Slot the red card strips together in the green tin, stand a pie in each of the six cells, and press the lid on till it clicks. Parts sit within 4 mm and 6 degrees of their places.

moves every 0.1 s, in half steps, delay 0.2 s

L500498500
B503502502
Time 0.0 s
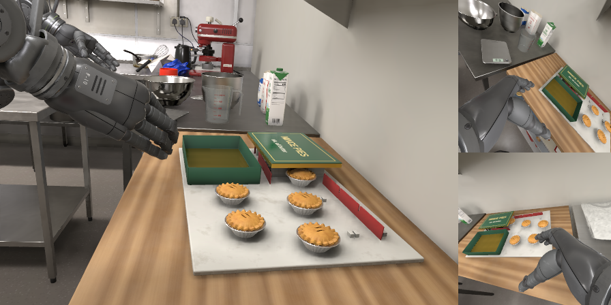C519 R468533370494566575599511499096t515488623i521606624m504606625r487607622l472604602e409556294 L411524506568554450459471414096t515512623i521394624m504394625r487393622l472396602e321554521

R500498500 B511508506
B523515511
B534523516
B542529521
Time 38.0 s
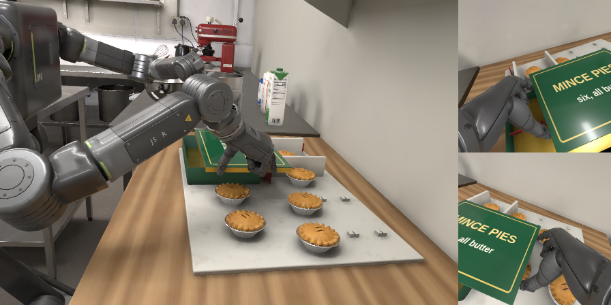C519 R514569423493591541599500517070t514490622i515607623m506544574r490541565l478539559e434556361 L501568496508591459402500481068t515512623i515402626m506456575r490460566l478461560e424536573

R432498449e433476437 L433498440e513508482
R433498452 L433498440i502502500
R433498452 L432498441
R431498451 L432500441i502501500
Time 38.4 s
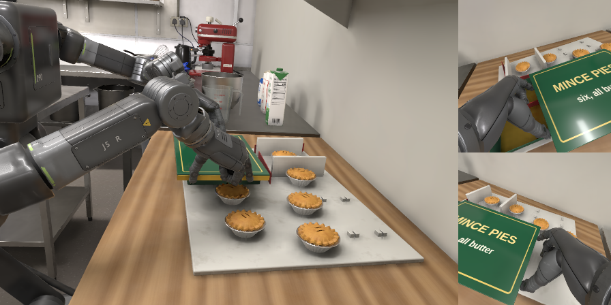C519 R501569411493591541599500517070t513490622i515606623m506544574r490541565l478539559e420554348 L488569484508591458402500482068t515512623i515402626m506456575r490460566l478461560e425539571

R431498454i503498501 L432500441
R431498454i503496501e415472466 L432498441t506497501i502502501
R433498455i503495502e416500486 L432498441i502503501
R431498454i503494502e418524501 L433498440t506497500i502504501
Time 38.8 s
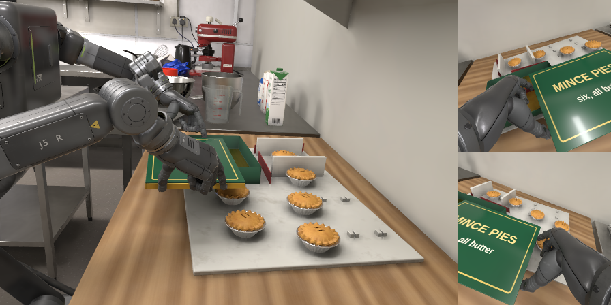C519 R489569401493591541599500517069t513491622i515606623m506544574r490541565l478539559e403545337 L476569474508591458402500482068t515512623i515401625m506456575r490460566l478461560e428543565

R433498452i503492503 L435500441e527514441
R433498452i503491503 L435500441i502505501
R436502455i503491503 L436500442t508497501
R440514459i503491503 L442512448t508497501i503505501
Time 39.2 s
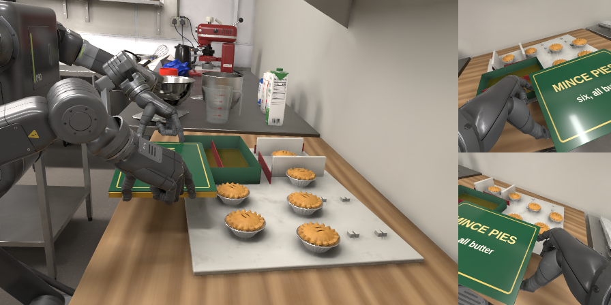C519 R474569389494591542599499516068t513491622i515603624m506544574r490541565l478539559e386548336 L461569462508591458402500482067t515511622i515402625m506456575r490460566l478461560e433546555

R453528471i503492502 L456528460i503505502
R473546489i503492502 L475546474t507497501i503505502e496526475
R487558502 L491558489e488524495
R498562509 L501562496e483524504
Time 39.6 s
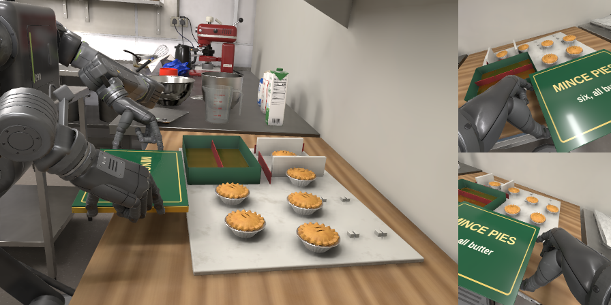C519 R463573379494591542599499516066t513491623i515599625m506544574r490541565l478539559e372555341 L451573453508591459402500482066t515511623i515403626m506456575r490460566l478461560e435551544

R499560510 L501558496i503504501
R498548509 L500546497t507497500i503503500
R498534509 L498534496i503502500
R498524509i504494501 L501522496i503501500
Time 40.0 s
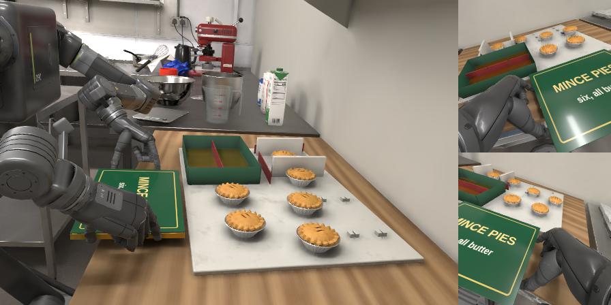C519 R463586379493591541599500516066t513491623i515599625m506544574r490541565l478539559e368559345 L450586452507591459402500482066t515511623i515404626m506456575r490460566l478461560e432556545

R498516509 L503516497t508498500i503502501
R499508504 L501508501i503503501
R500504497 L499504507t508499500
R502500489i504493502 L498500514t506499500i502504501
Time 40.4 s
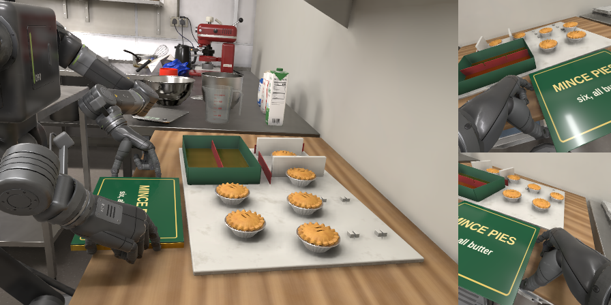C519 R463590379494591541599499516065t514491623i515599625m506544574r490541565l478539559e367561346 L450590453508591458402500482065t515510622i516402626m506456575r490460566l478461560e429558546

R503492484 L497492521i500504501
R505476486t500498500i501495501 L498476520t499500501i500503501e506484514
R504468490t497496500i498505499 L499468516t495502501i498494499
R501476496i497511498 L500478508t494503500i497490497
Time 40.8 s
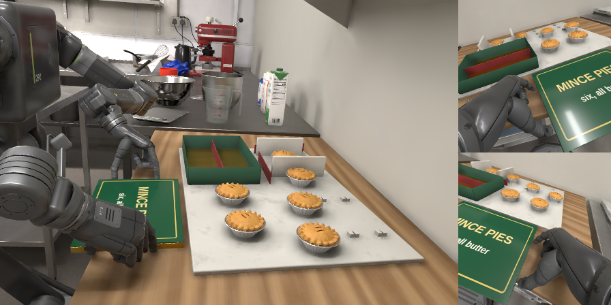C519 R463590376493591542599500517061t519492623i519593627m506544574r490541565l478539559e367560346 L449589455508590458402500482063t522509622i518406627m506456575r490460566l478461560e428558549

Rt498498500i497512497 Lt496502500i498490497
Ri498507498 Li499494498
hold
Ri499502499
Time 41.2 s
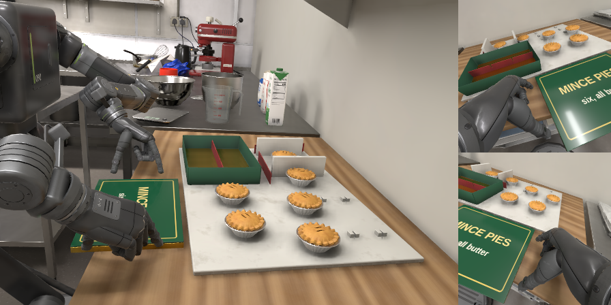C519 R463586375493591542599500517071t516488623i516603625m506544574r490541565l478539559e368559345 L449586457508590458402500482071t516512623i516396624m506456575r490460566l478461560e429556550

hold
R502500504 L503500503
R503500506 L504500504
R503498506
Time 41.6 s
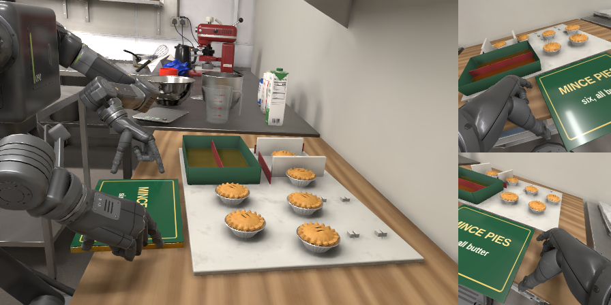C519 R463586375493591542599500517072t516488623i515605624m506544574r490541565l478539559e368559345 L449586457508590458402500482072t516512623i516394624m506456575r490460566l478461560e429556550

L502500504
L500500503
hold
hold
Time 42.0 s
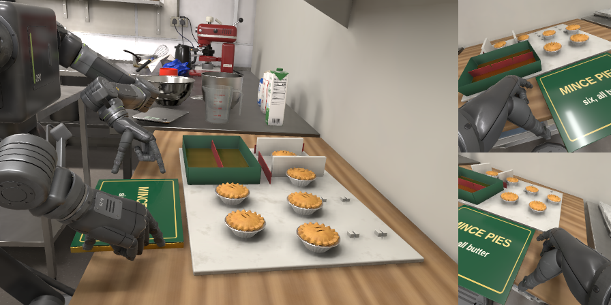C519 R464586376493591542599500517072t516488623i515606624m506544574r490541565l478539559e368559344 L450586457508590458402500482072t516512623i516394624m506456575r490460566l478461560e429556551

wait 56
R500478503 L501478501
R500456503 L501456501
R500436503 L501436501e525470487
R500426503 L500426503
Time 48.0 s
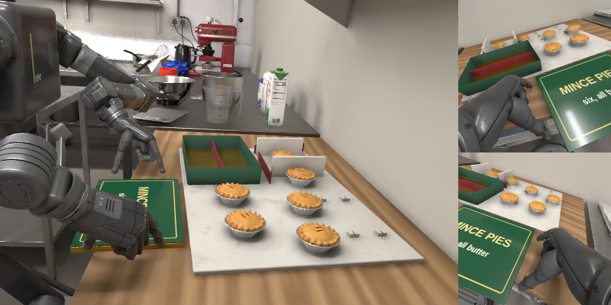C519 R464585376493591542599500517072t516488623i515606624m506544574r490541565l478539559e368559344 L450585457508590458402500482072t516512623i516394624m506456575r490460566l478461560e430555550

R501420501 L500420503
R501422501 L499426501
R501436501 L501438501
R500454503 L501456501e518472486
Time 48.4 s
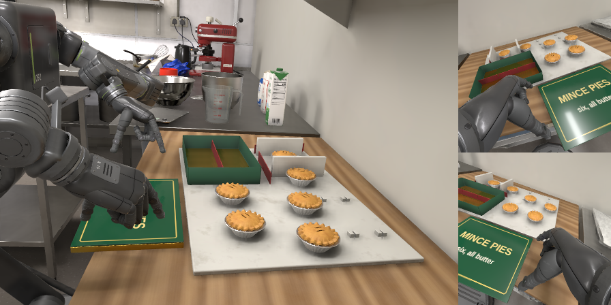C519 R464570376493591542599500517072t516488623i515606624m506544574r490541565l478539559e372554341 L450570457508590458402500482072t516512623i516394624m506456575r490460566l478461560e435549548

R500474503 L500474503e512480492
R500490503
hold
L501500501
